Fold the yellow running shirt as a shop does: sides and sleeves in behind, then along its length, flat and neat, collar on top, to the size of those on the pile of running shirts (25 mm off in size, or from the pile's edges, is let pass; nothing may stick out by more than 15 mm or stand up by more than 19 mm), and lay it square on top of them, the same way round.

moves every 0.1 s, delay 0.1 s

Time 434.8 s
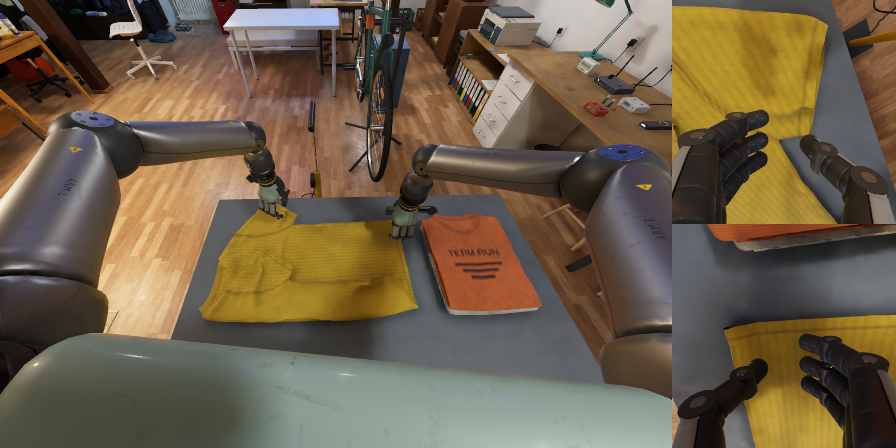C555 R553668361499600507505507400029t500476645i523523647m500522647r477523646e597561308 L447667380504600505552494585029t500524645i523477646m500477646r477477647e413557320 E505555

R496507525497500500500 L484511520497501503500
R497506520498500500500 L487508517498501502500
R498504514499500500500 L492505511499501501500
R499501506 L495501505
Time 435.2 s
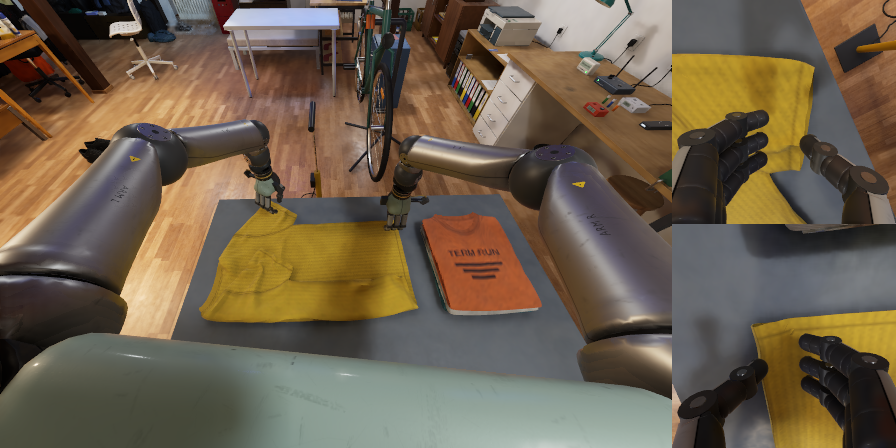C555 R551672372500600501505501400029t500476645i523523647m500522647r477523646e582565312 L441672389501600500554499584029t500524645i523477646m500477646r477477647e427564323 E505555

R500499500
L500498497
hold
hold
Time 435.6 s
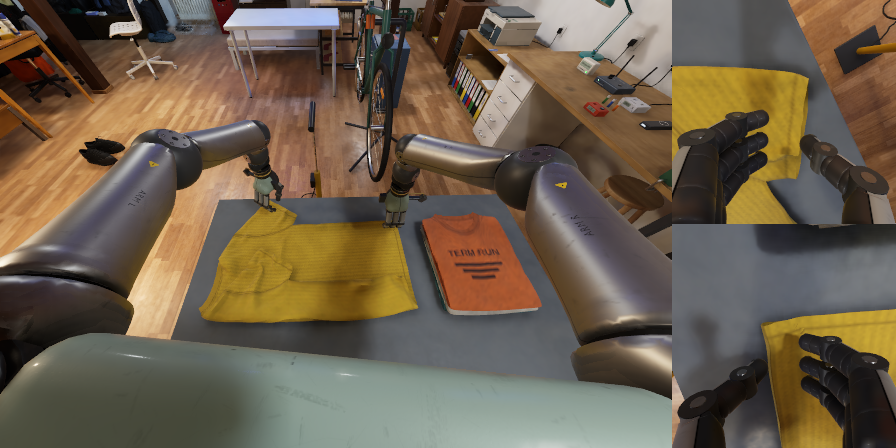C555 R550672374500600500505500400029t500476645i523523647m500522647r477523646e579566313 L439673391501600500554500584029t500524645i523477646m500477646r477477647e430566323 E505555

hold
R501500498
L501498496
hold
hold
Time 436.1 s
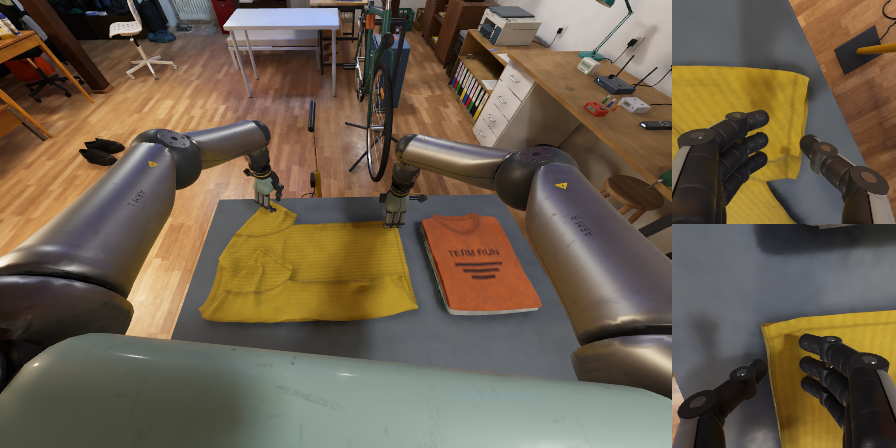C555 R551673374500600500505500400029t500476645i523523647m500522647r477523646e579566313 L439673391501600500554500584029t500524645i523477646m500477646r477477647e430566323 E505555

hold
R500505496 L498505496
R500511495 L496511495
R500513494 L496513495
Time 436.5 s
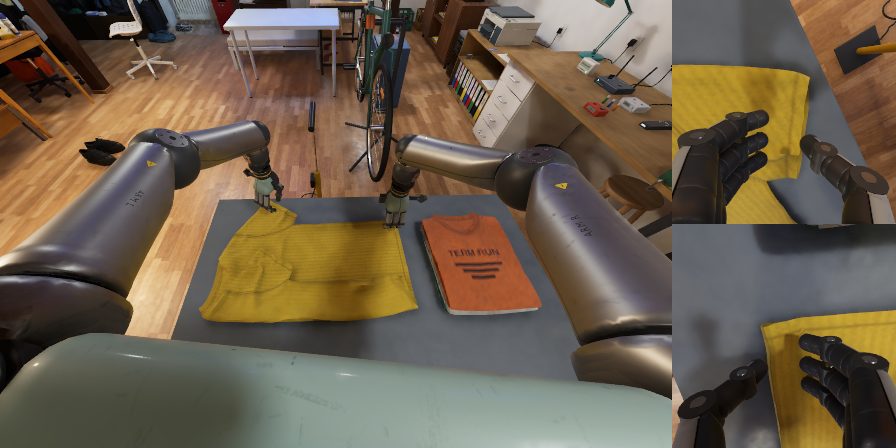C555 R551674374500600501505501400029t500476645i523523647m500522647r477523646e579566313 L439674391501600500554500584029t500524645i523477646m500477646r477477647e430566323 E505555

R500512495 L497513496
R501513496 L498513496
R501513497 L499512496
R500507499 L500507497
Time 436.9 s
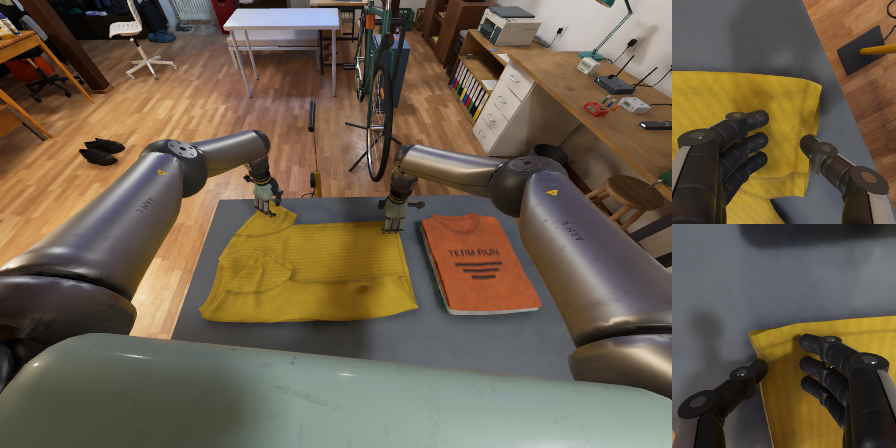C555 R551680372500600500505500400029t500476645i523523647m500522647r477523646e578570312 L437680390501600500554500584029t500524645i523477646m500477646r477477647e432571323 E505555

hold
Rm500501500 Lr500500499
hold
Rt500501500i500499500m500499500r500499500 Lt500498499i500501500m500501500r500503499
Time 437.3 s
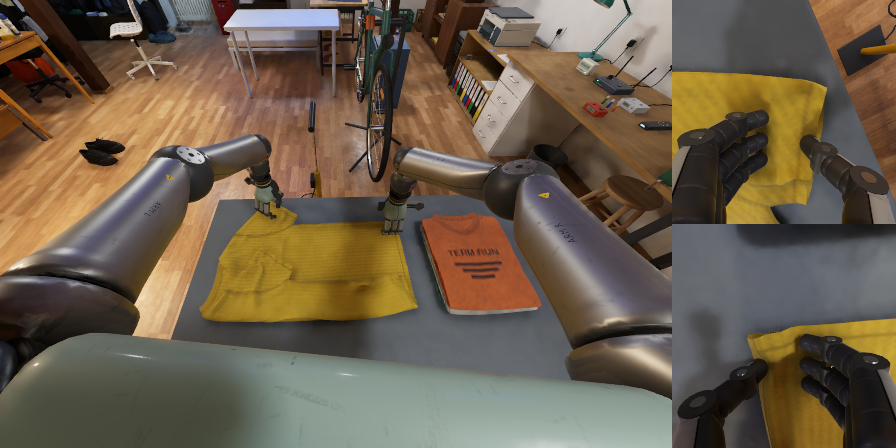C555 R551681373500600500505500400029t500476645i523523646m500523646r477523646e576571313 L437682390501600500554500584029t500524645i523477646m500477646r477478647e433573323 E505555

Rt500504500i500496500m500496500r500496500 Lt500494499i500504500m500505500r500504500
R500503498 Lt500494500
Rt500504500m500496500r500496500 Li500504500r500504500
Rt500504500i500496500m500496500r500496500 Lt500496500i500504500m500505500r500504500
R500503499500500500500t500504500r500496500 Lt500495500i500504500r500504500
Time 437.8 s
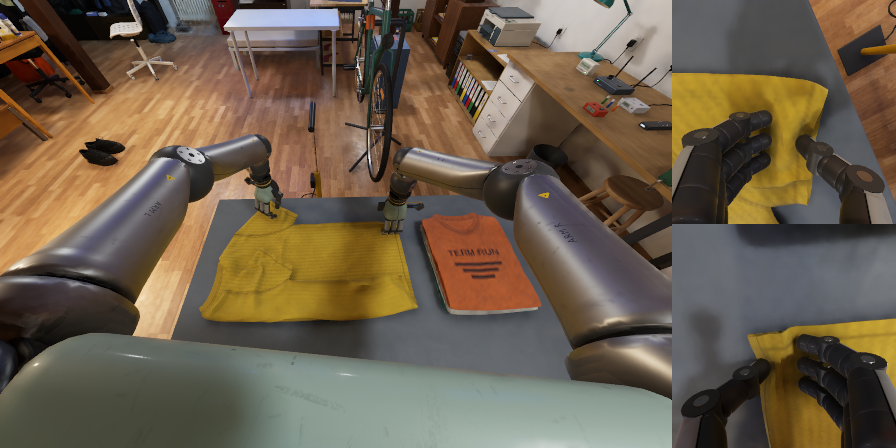C555 R551681372500600500505500400023t500479645i523520646m500520646r477520646e576571313 L437682390500600500554500584020t500520645i523480646m500481646r477481646e433573323 E505555

Rt500504501i500497501m500496501 Lt500495500i500504500m500505500r500504500
Rt500504501i500497501r500496501 Lt500495500i500504500m500505500r500504500
Rt500505501i500497501m500496501 Lt500495500i500504500m500505500r500504500
Rt500506500i500496500m500495500r500496500 Lt500495500i500504500m500505500r500504500
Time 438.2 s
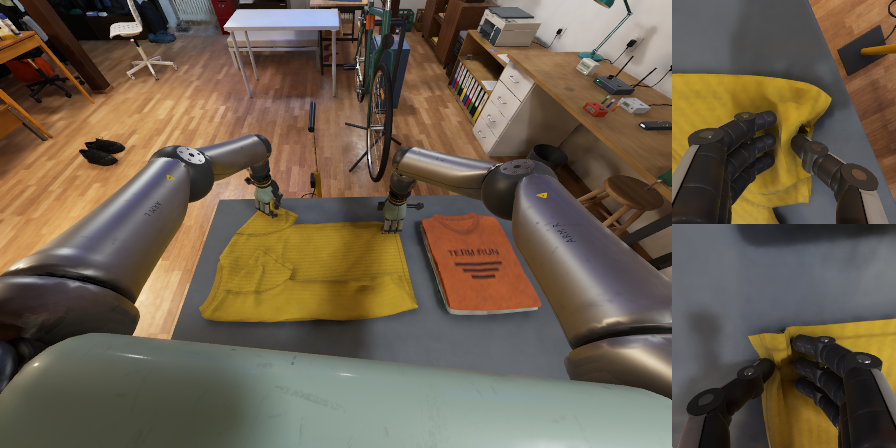C555 R551681373500600500505500400016t500482645i523517646m500516647r477517646e576571313 L437682390500600500554500584012t500515645i523485646m500485647r477485646e433573323 E505555

Rt500506499i500495500m500495500r500495500 Lt500495500i500504500m500505500r500504500
Rt500507499i500495500m500494500r500495500 Lt500495500i500504500m500505500r500505500
Ri500496500m500495500r500495500 Lt500495500i500504500m500506500r500505500
Rt500505500i500496500m500495500r500495500 Lt500495500i500504501m500506500r500505500
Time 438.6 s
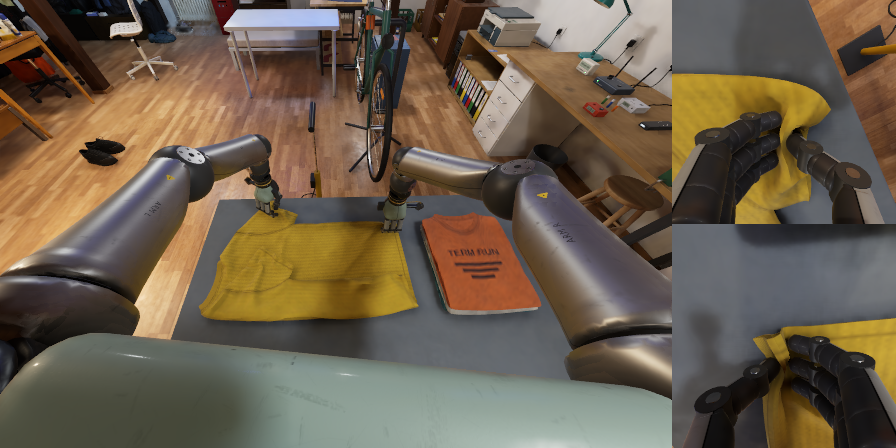C555 R550681373500600500505500400006t500488645i523512646m500512647r477512647e576571313 L437682390500600500554500584003t500511645i523489646m500489647r477489647e433573323 E505555

Rt500505500i500496500m500495500r500495500 Lt500494499i500504500m500507499r500505500
Rt500505500i500496500m500499500r500495500 Lt500498499i500505500m500502499r500505500
Rt500501500i500496501r500495500 Li500506500r500505500
Ri500495500r500494499 Lr500506500
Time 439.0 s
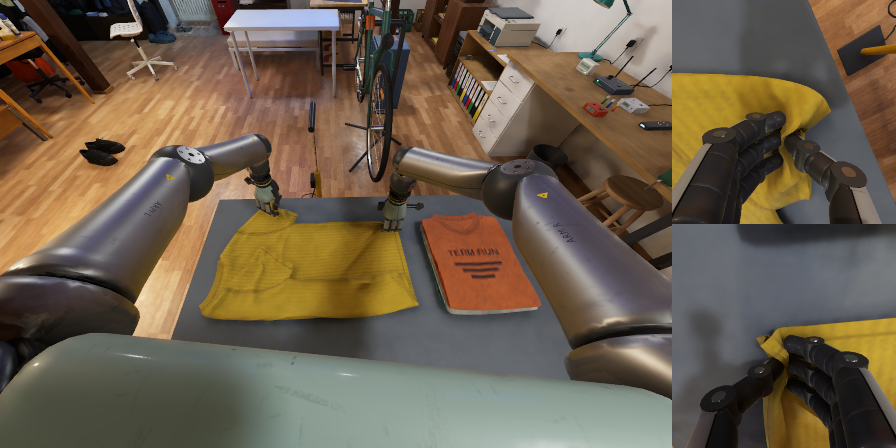C555 R550681373500600500505500400001t500491646i523508646m500510647r477508647e576571313 L437682390500600500554500584001t500509646i523493647m500490648r477494647e433573323 E505555

Rt500500499i500495500r500494499 Li500506500
Ri500494499r500494499 Lt500492497i500503498m500506498r500503498
Rt500503499i500499500r500499500 Lt500485493i500505496m500510496r500506496
Rt500509496i500497498m500495498r500497498 Lt500480490i500507495m500512495r500508495
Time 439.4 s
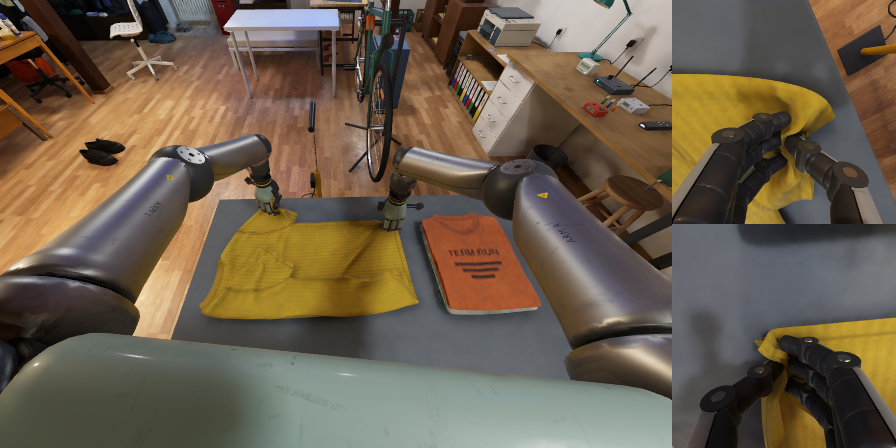C555 R550681373500600500505500400002t500490645i523503647m500510647r477504647e576571313 L437682390500600500554500584001t500509645i523498647m500490647r477498647e433573323 E505555

Rt500515493i500495497m500492497r500494497
Rt500519491i500492496m500490496r500491496 Lm500513495
Ri500493497 Li500503499
hold
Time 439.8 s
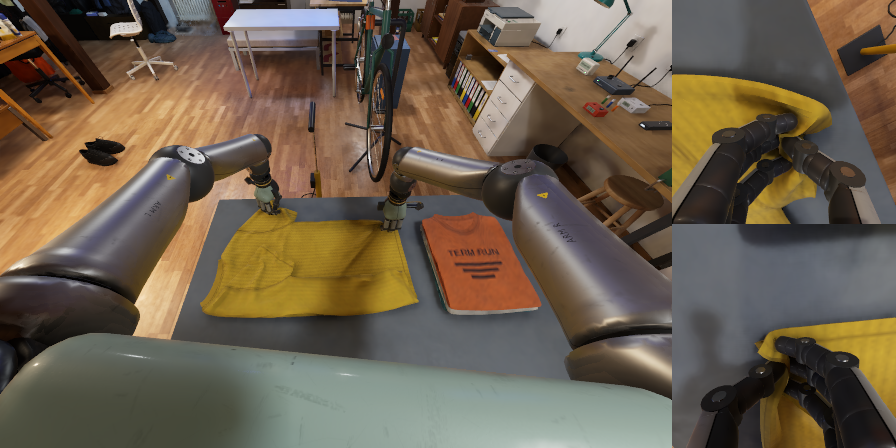C555 R550681373500600500505500400001t500493645i523500645m500511647r477502646e576571313 L437682390500600500554500584000t500507645i523503643m500489647r477503644e433573323 E505555

Rr500494497
hold
Ri500499499
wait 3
R501500498 L500498497501500500500
R502497498 L500495498503500499500
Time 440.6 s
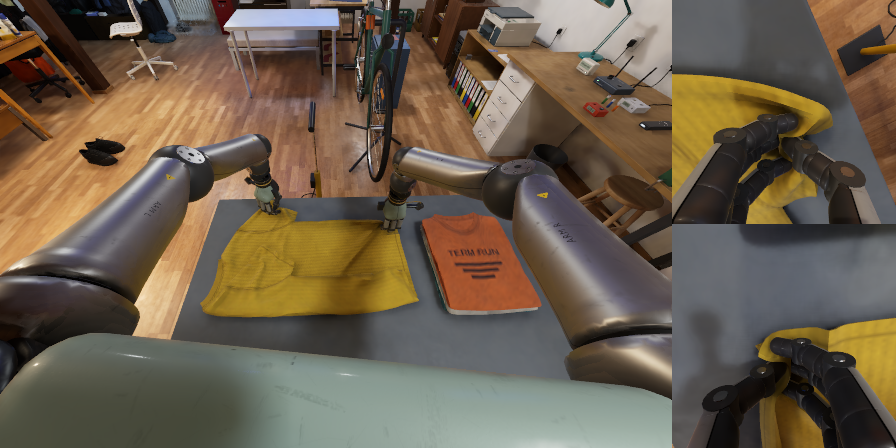C555 R550681373500600500505500400000t500493645i523497643m500512647r477500645e576571313 L437682390501600500554500584000t500507645i523503643m500489648r477503644e433573323 E505555

R504494500 L502492500504500497500
R506491501501500500500 L505490502505500496500r500502499
R507492503503500500500 L508492504506501496500t500485492
R509496504504500500500i500499500m500486495 L509495505507501496500
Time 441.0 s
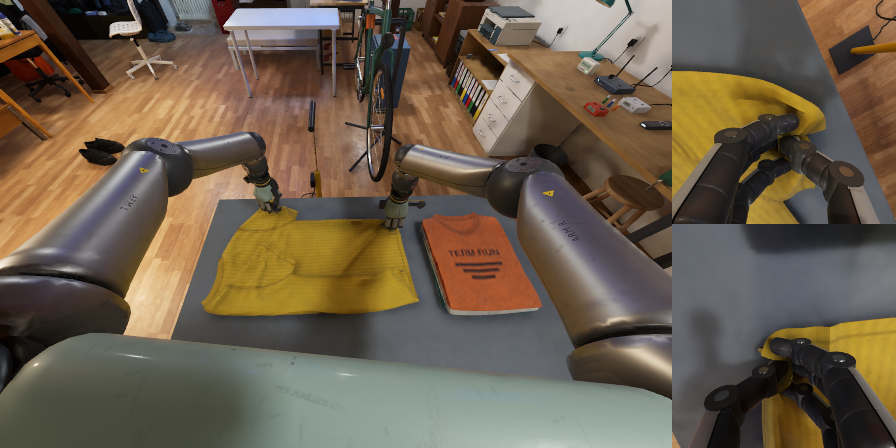C555 R552679373500600500505500400000t500496644i523497643m500513648r477499644e578570312 L439680391504600506554493584000t500504644i523504643m500487648r477504644e425568322 E505555

R510498505504500500500 L510496507506501496500
R509499505504500501500 L511497507506501496500
R510499505504500501500 L510498506506501496500
R510499504503500500500 L509499506505501496500
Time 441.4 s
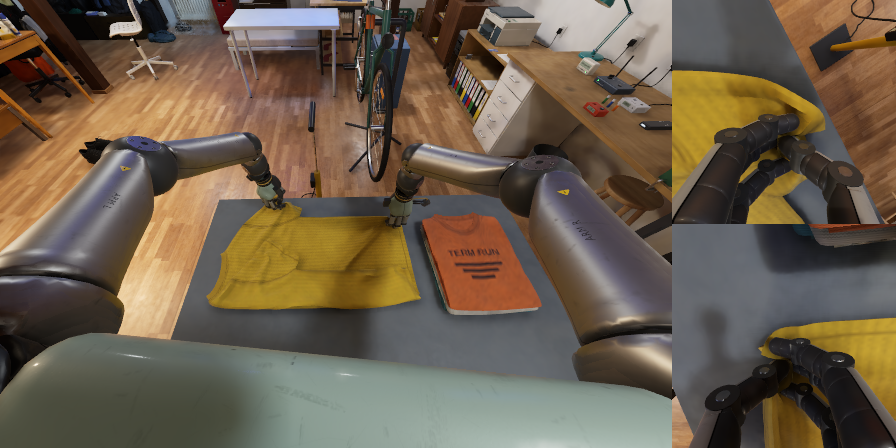C555 R556678376500600506505506400000t500496644i523496643m500514648r477499644e582569312 L443678395510598515555482582000t500504644i523504643m500487648r477504643e419567321 E505555

R507499503503500500500r500496498 L508498505504501497500
R505499502 L506498503503501498500
R503499500501500500500 L503499501502501498500
L501499499501500499500
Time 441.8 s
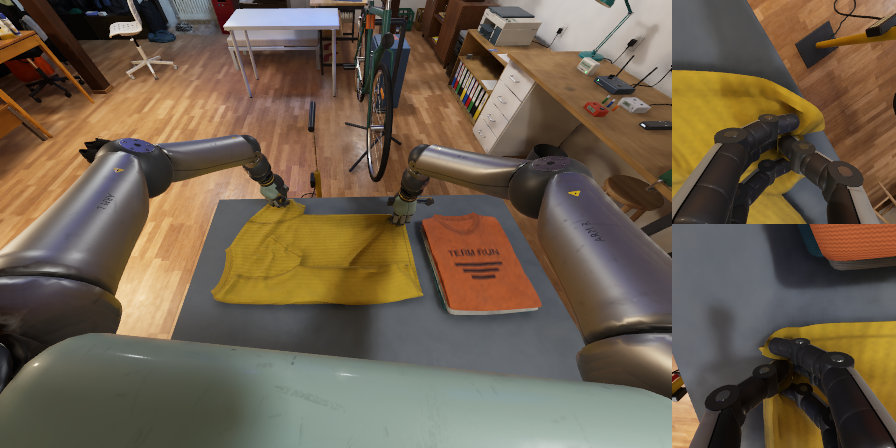C555 R559678378499599510505510401000t500496644i523496643m500514648r477499644e585569311 L446678397514597521555475580000t500504644i523504643m500487648r477504643e417568320 E505555

L500499498
hold
hold
hold
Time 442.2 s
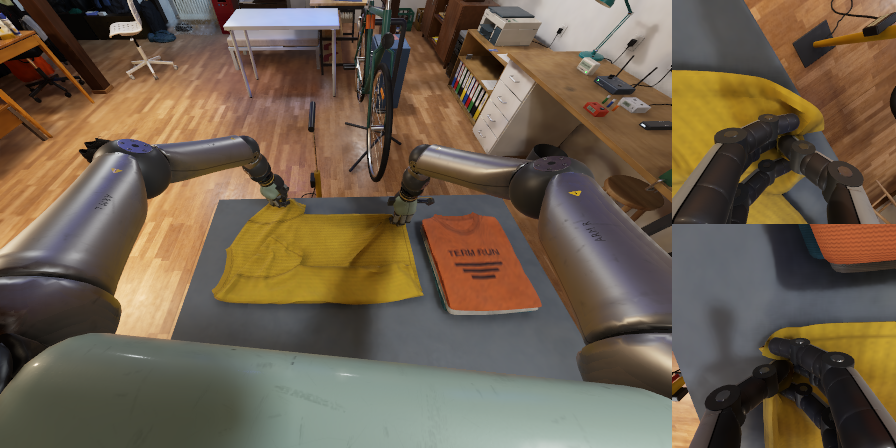C555 R559678378500599510506510401000t500496644i523496643m500514648r477498644e586568311 L446678398515597521555474579000t500504644i523504643m500487648r477504643e417568320 E505555

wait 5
Le504507500
Le503513498
Le503516497
L500499498e504516497
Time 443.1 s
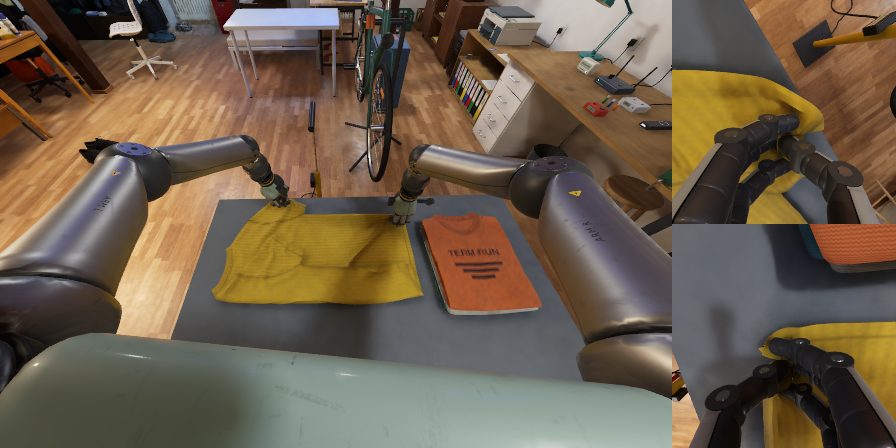C555 R559678378500599510506510401000t500496644i523496643m500514648r477498644e585568311 L447678398515597521555474579000t500504644i523504643m500487648r477504643e416570319 E505555

Le505515498
Le505514498
Le506514498
Le507514498
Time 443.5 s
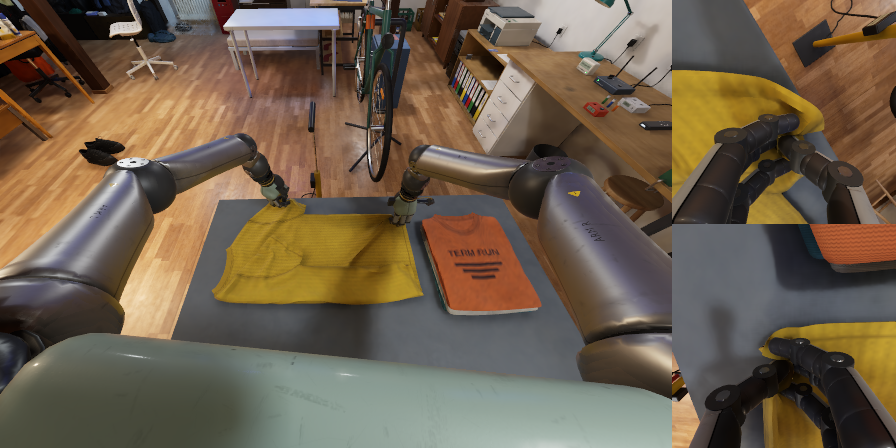C555 R559678378500599510506510401000t500496644i523496643m500514648r477498644e585569311 L447678398515597521555474579000t500504644i523504643m500487648r477504643e416576317 E505555

Le507514498
Le507513498
Le508513498
Le509512498
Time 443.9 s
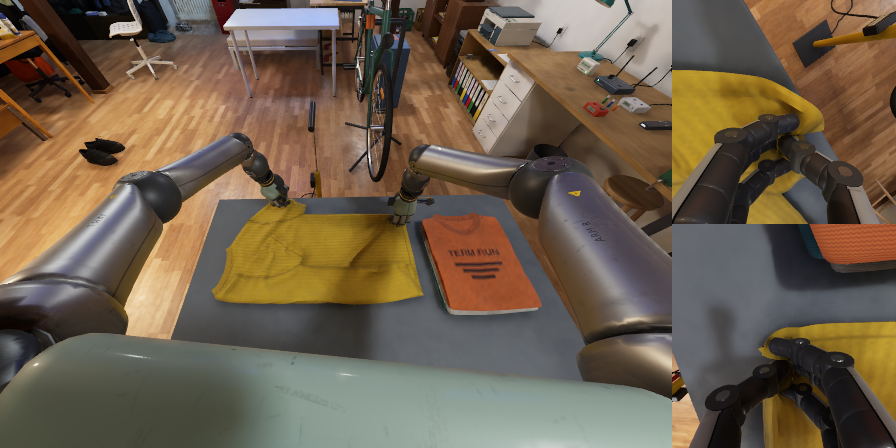C555 R559678378500599510506510401000t500496644i523496643m500514648r477498644e586569311 L446678398515597521555474579000t500504644i523504643m500487648r477504643e416582315 E505555

Le508511498
L501499498e508511498
Le509511498
L501498498e508510498
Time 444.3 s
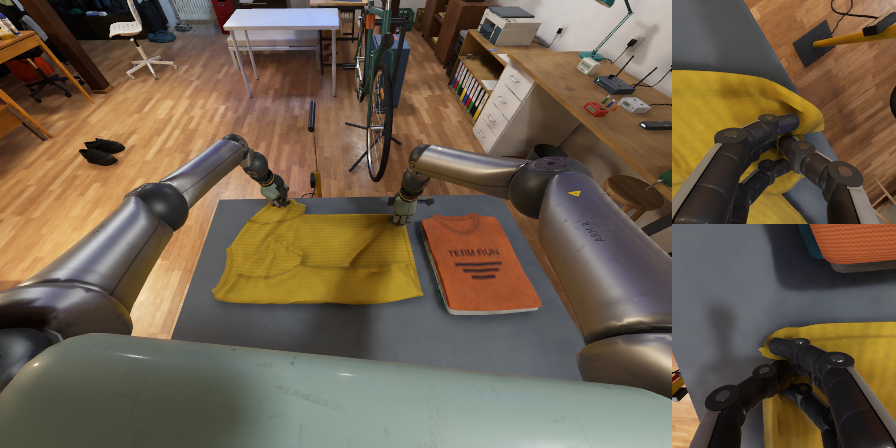C555 R559678378500599510506510401000t500496644i523496643m500514648r477498644e585569311 L446678398515597521555474579000t500504644i523504643m500487648r477504643e417587314 E505555

R501498498502500500500 L500494497501499499500e500508496
R501497497504500500500 L500488495502497499500e490505494
R501495496507500500500 L500480492503495498500
R500493495508500501500 L500476490504494497500
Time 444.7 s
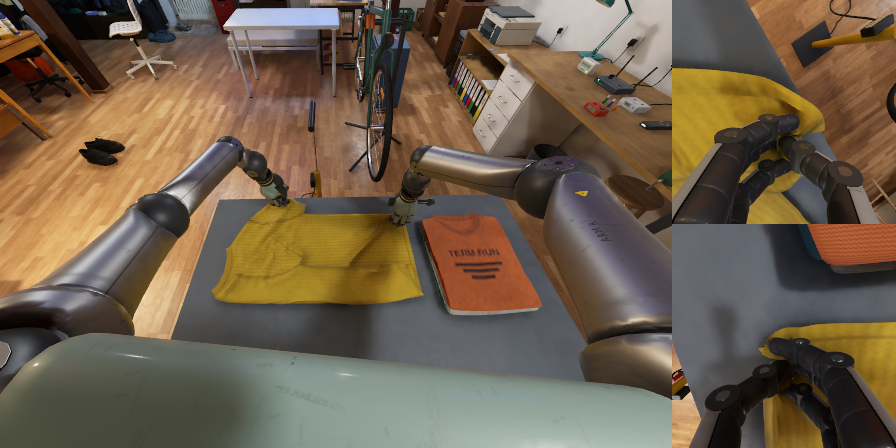C555 R559677378500599513506513401000t500496644i523496643m500514648r477498644e588568310 L446676397515596523553473580000t500504644i523504643m500487648r477504643e415591310 E505555

R501492495509500501500 L500476487505493497500
R501493494510500501500 L500477485505492497500
R500494493510500501500 L500479484505491497500
R500494493510500501500 L501480482505490497500
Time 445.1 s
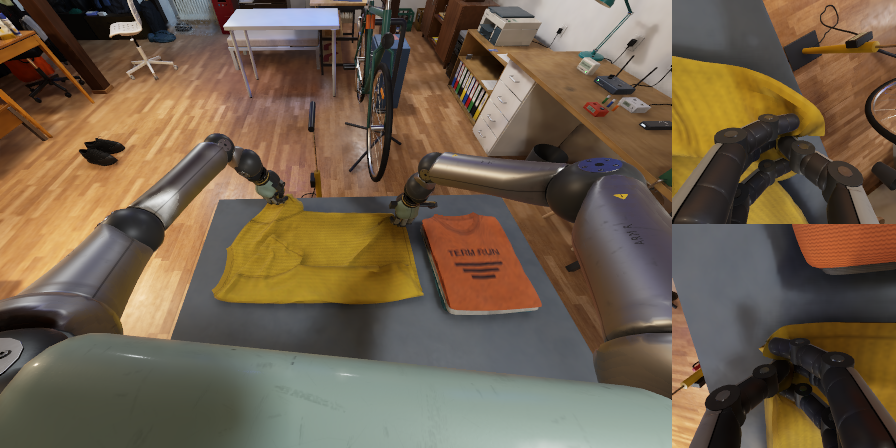C555 R559674376499596528505528404000t500496644i523496643m500514648r477498644e602566305 L446664392516593532541464584000t500503644i523504643m500487649r477505643e401595301 E505555

R500494492509500501500e515497492 L501482480505490498500
R500495491509500501500 L500484478506489498500
R500496491510500501500 L500486476506488498500
R501496491510500501500 L501488475506487498500
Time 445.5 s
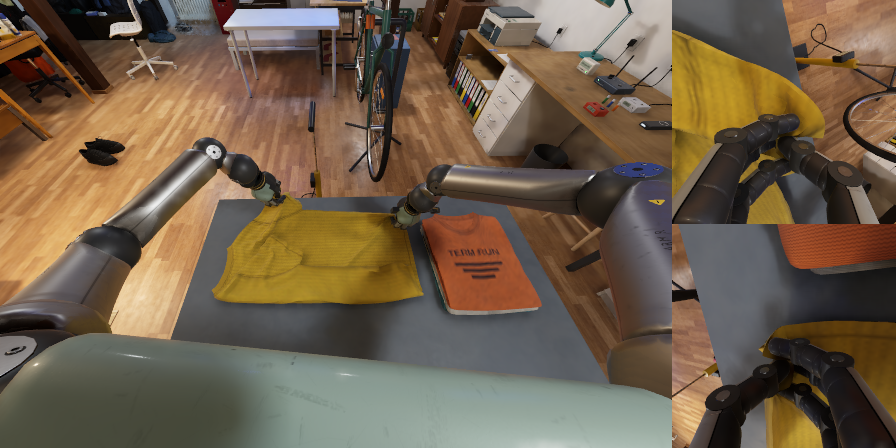C555 R559672374498592540505540408000t500497644i523496643m500514648r477497644e607564302 L446658384513590542528456585000t500503644i523504643m500487649r477505643e394597294 E505555

R501497491510500500500 L501490475506487498500
R501498491509500500500 L501493474506487499500
R500499490509500501500 L501495474506487499500
R500498490510500501500 L501497473506487499500
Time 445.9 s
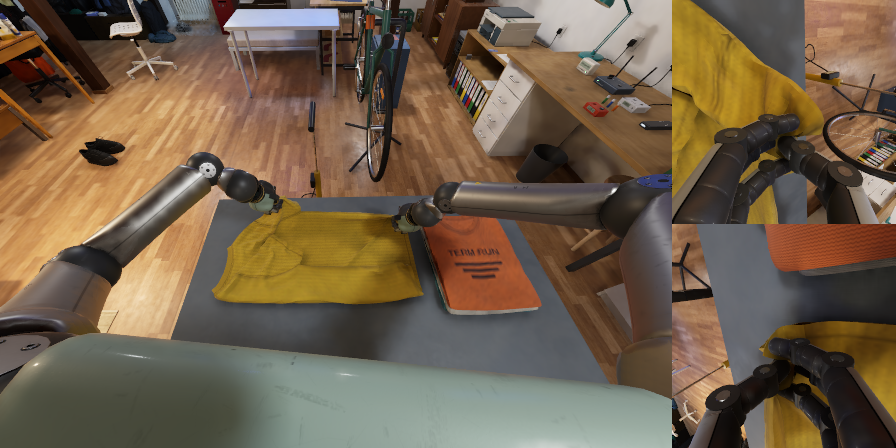C555 R559671371497584554505554416000t500497644i523496643m500514648r477497643e615566296 L447653373504585553508447584000t500503644i523504643m500487649r477505643e387600285 E505555

R500499490509500501500 L502501473506487500500
R500499490508500501500 L501504473505488500500e502513487
R500500490508500500500 L501507474505488500500e503514486
R500501490508500500500 L501510476506488501500
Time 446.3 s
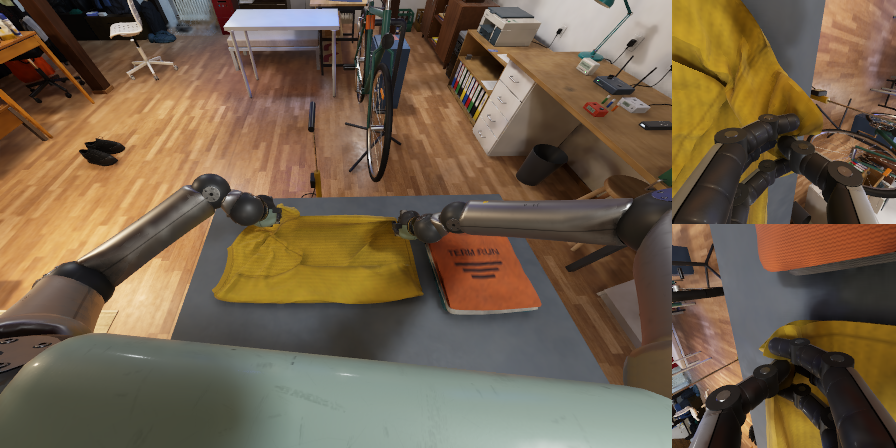C555 R559671367496577563504564423000t500497644i523496643m500514648r477497643e618568293 L447653363495580559494440580000t500503644i523504643m500487649r477505643e386603280 E505555

R500501490507500501500 L502512477506488501500m500517494
R500501490507500501500e506508492 L502513476506488501500
R500501491507500500500e505511492 L502513477505489502500
R500502491506500500500e504512492 L501513478505490502500
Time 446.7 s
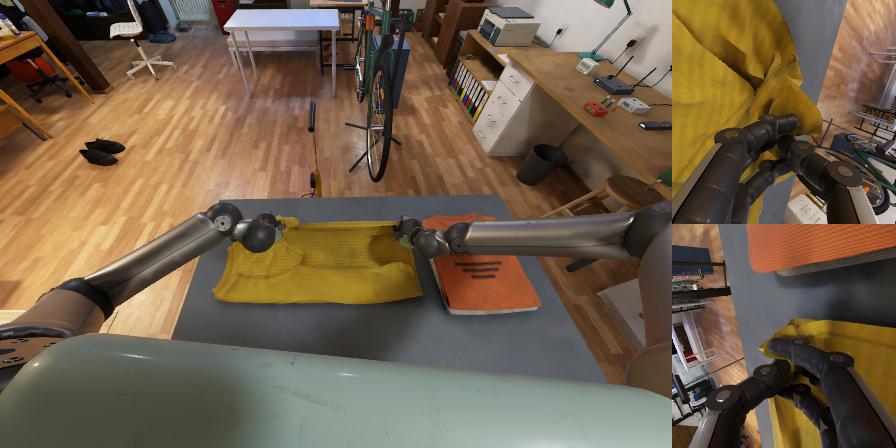C555 R559671364496570571504571430000t500497644i523496643m500514648r477497643e621570290 L447659353483575564481433572000t500503644i523504643m500486649r477505643e386607275 E505555

R501502491506500501500e502511494 L501515478505491502500
R501502492507500501500e501511495 L500515478505491502500e503495511
R500502492506499500500e499512496 L501515478504491502500e507503507
R500502492506500500500e499512496 L500514479504491502500e510507505
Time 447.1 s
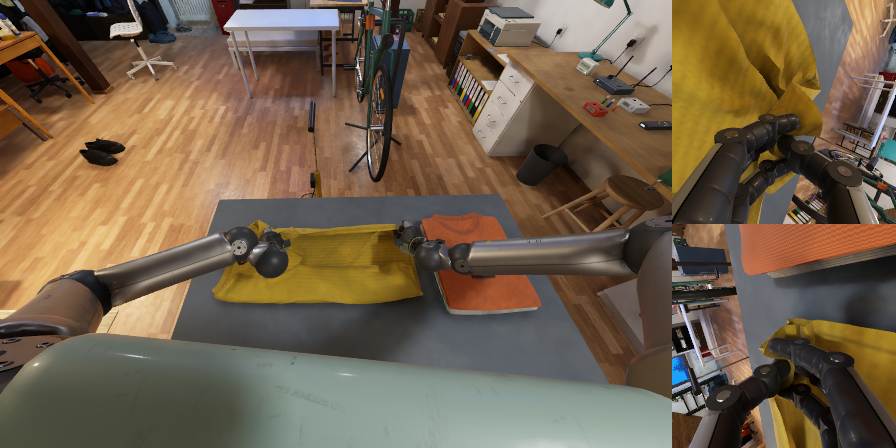C555 R559672360496562578503578438000t500497643i523496643m500514648r477496643e622576286 L447666342470568566472427562000t500503643i523504643m500486649r477505643e387606279 E505555

R500502493505500500500e498512496 L500512483504492501500e510508503
R500502495504500500500e499510496 L501508488503495501500
R500500497e499506498 L501504493
L500501497500499500500
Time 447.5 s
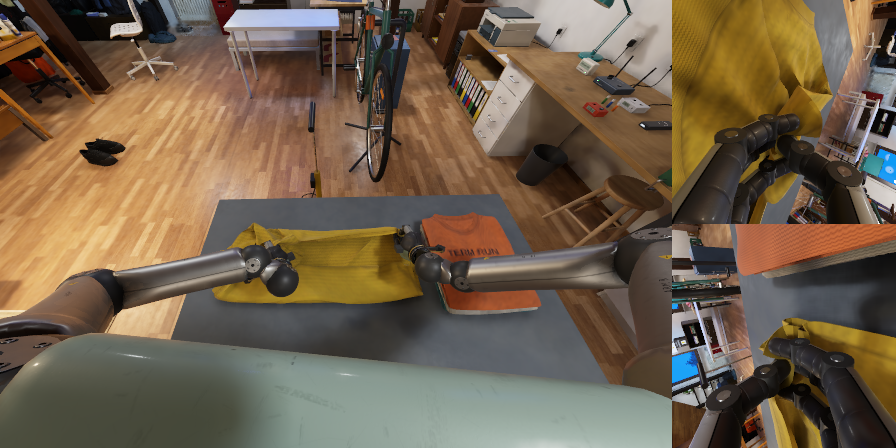C555 R559674358496558581503582442000t500497643i523496643m500514648r477496643e622580285 L447670336462564567468423556000t500503643i523504643m500486649r477505643e390608280 E505555

hold
hold
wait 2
R500498500 L500500500
L500501501
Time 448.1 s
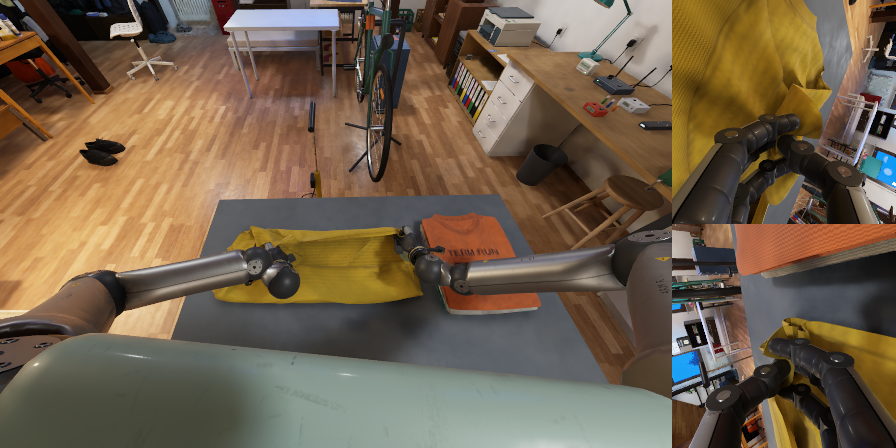C555 R559674358496557582503582443000t500497643i523496643m500514648r477496643e622580285 L447671336461564566468423555000t500503643i523504643m500486649r477505643e391608280 E505555

R499499500
hold
R500499499
hold
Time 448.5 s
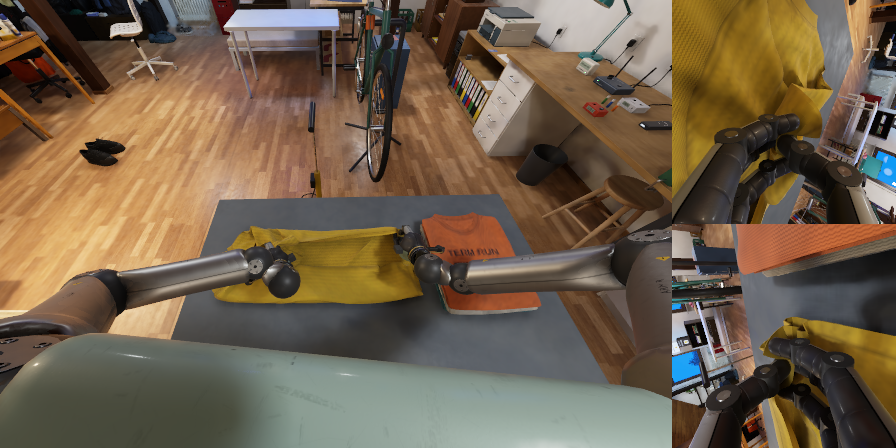C555 R559673358496557582503582443000t500497643i523496643m500514648r477496643e622580285 L448671336461564566468423556000t500503643i523504643m500486649r477505643e391608280 E505555

L501498497499501500500
L502497493498502499500
L503497490497503498500
L503498490497504498500
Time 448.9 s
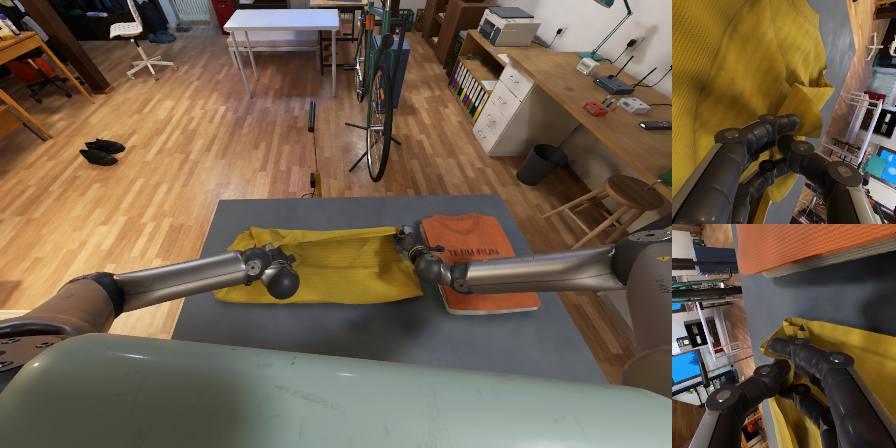C555 R559673358496557582503582443000t500497643i523496643m500514648r477496643e622580285 L448671334463566565468425558000t500503643i523504643m500486649r477505643e390609279 E505555

L503500490497504498500
L502503491496504498500
L502504492495504498500
L502505492495505498500
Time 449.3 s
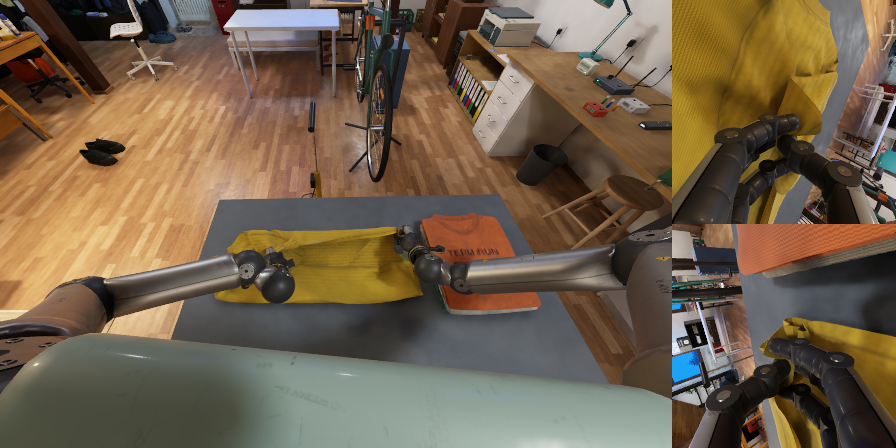C555 R559673358496557582503582443000t500497643i523496643m500514648r477496643e622580285 L450672330470572563470430565000t500503643i523504643m500486649r477505643e387608275 E505555

L501504493497504498500
L500501496
L500499499499500500500
L500499499
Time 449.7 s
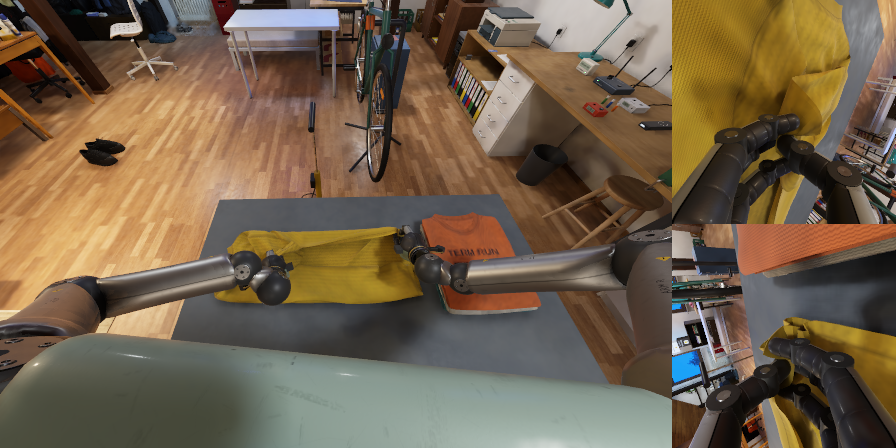C555 R559673358496557582503582443000t500497643i523496643m500514648r477496643e622580285 L450673329474574562471433568000t500503643i523504643m500486649r477505643e386606276 E505555

hold
hold
hold
L503497498504503501500
L506493497508505503500
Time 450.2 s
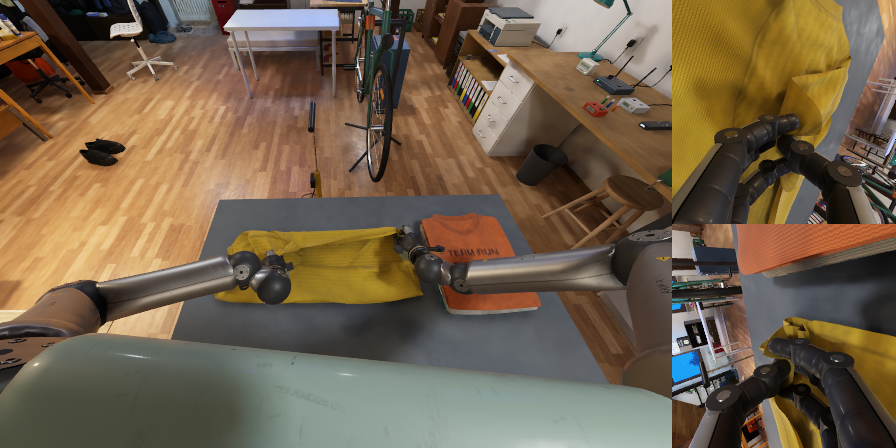C555 R559673358496557582503582443000t500497643i523496643m500514648r477496643e622580285 L450673328473574561471433568000t500503643i523504643m500486649r477505643e386607274 E505555

L506491498510506504500
L506494497510506504500
L504496496511505503500
L503499495511505503500
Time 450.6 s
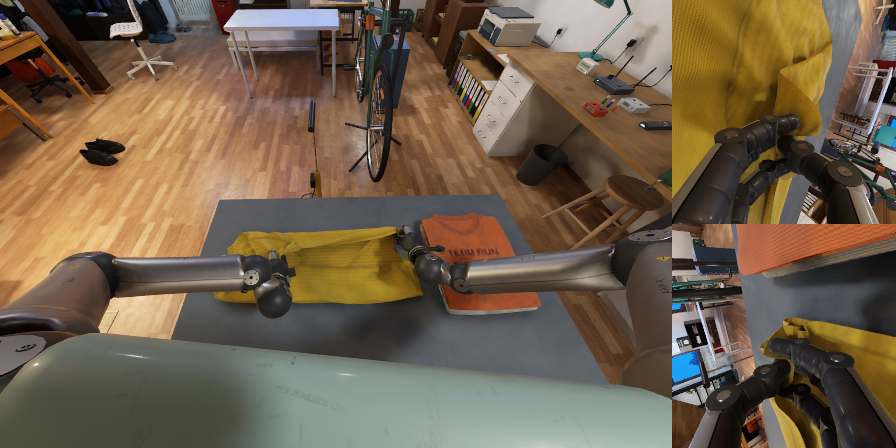C555 R559673358496557582503582443000t500497643i523496643m500514648r477496643e622580285 L453670328476564573480423561000t500503643i523504643m500486649r477505643e390602287 E505555

L503502495512505504500
L503503495511504503500
L502502497507502502500
hold
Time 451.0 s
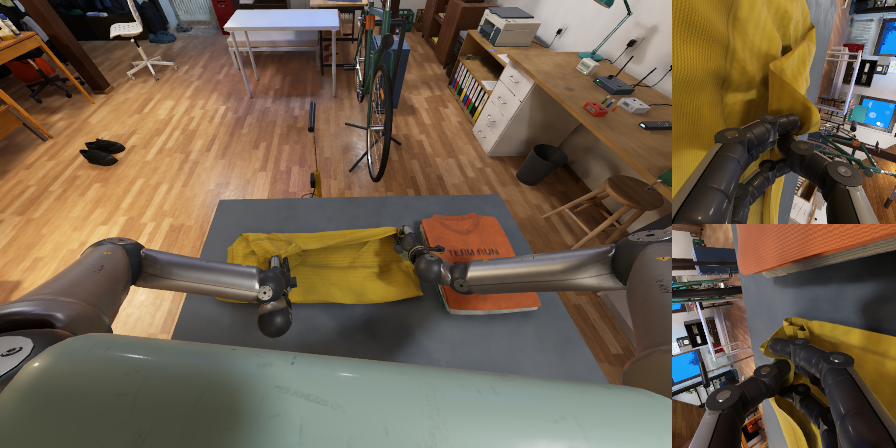C555 R559673358496557582503582443000t500497643i523496643m500514648r477496643e622580285 L455670326480549585488413548000t500503643i523504643m500486649r477505643e398602294 E505555

hold
L499499499500500500500
hold
hold
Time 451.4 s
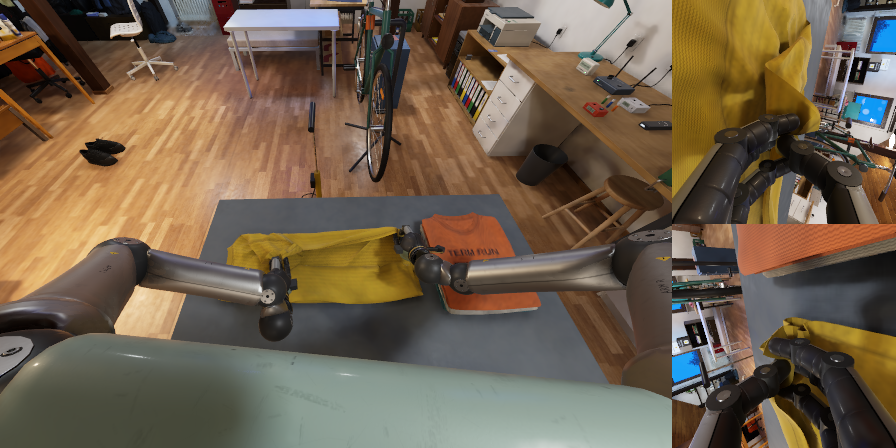C555 R559673358496557582503582443000t500497643i523496643m500514648r477496643e622580285 L455670326480547586489412546000t500503643i523504643m500486649r477505643e399603294 E505555

L500500499
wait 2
R499499500499500500500 L499496502498500499500
R499498502498500500500e503501496 L498492507496500499500
R499497504496500500500e505501494 L496487515494500499500
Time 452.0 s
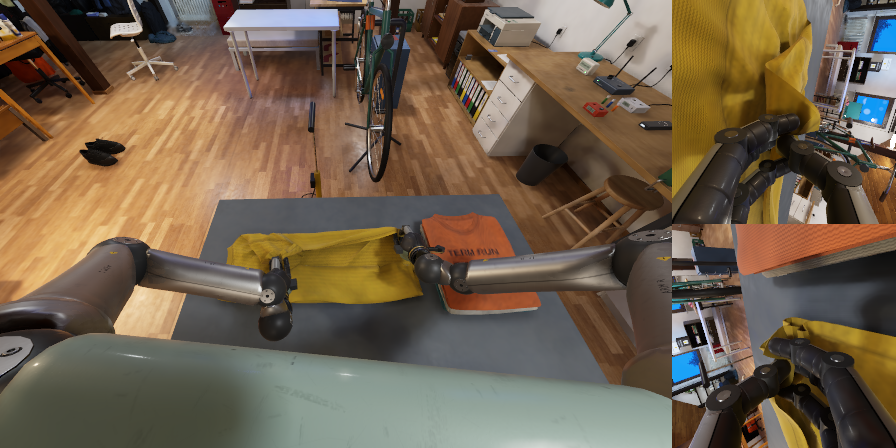C555 R559673358496558581503581442000t500497643i523496643m500514648r477496643e623580284 L454669327480549585489413548000t500503643i523504643m500486649r477505643e397601294 E505555

R500497505494500500500e506499494 L494483520491500498500
R500496506494499500500 L494481523489500497500
R500496506494499499500 L494481524489501497500
R500496507493500499500 L494481524490502498500
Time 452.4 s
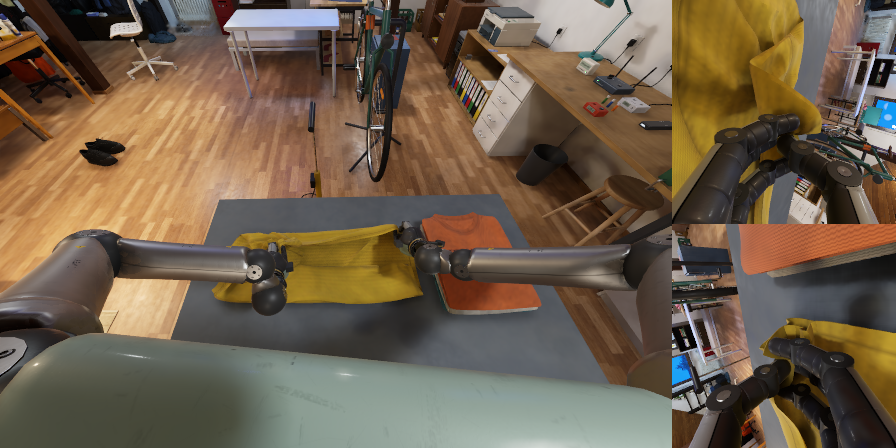C555 R559672361495564577503577436000t500497643i523496643m500514648r477496643e624579283 L452664335481559578486419558000t500503643i523504643m500486649r477505643e390595294 E505555

R500496507493500500500 L495481523491504499500
R499496507494500500500 L495482523492507499500e489465509
R500497506494500500500 L496482524492508499500e489453517
R500498507493500500500 L497482526492508499500
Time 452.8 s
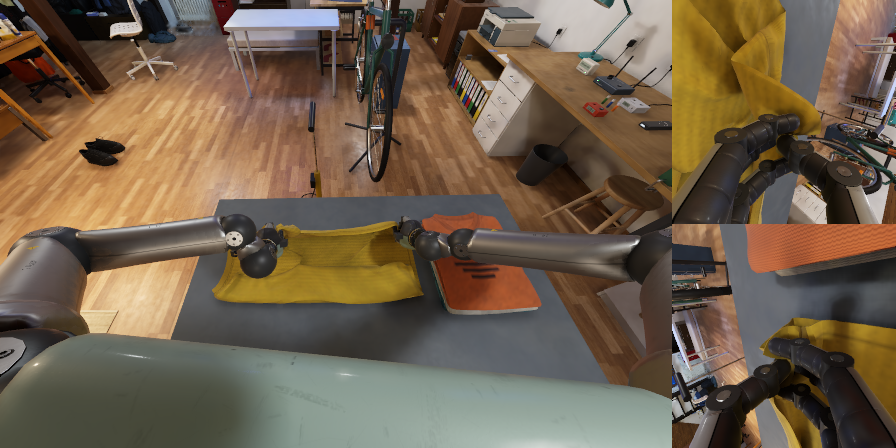C555 R559671364496571571504571429000t500497643i523496643m500514648r477496643e624577284 L450656346487570570488429569000t500502643i523504643m500486649r477505643e384586293 E505555

R500498507493500499500 L497483525493509499500
R500498506494500499500 L496484525493510499500
R500498507494500500500 L496487526492510499500
R500498508493500500500 L497491528492511500500
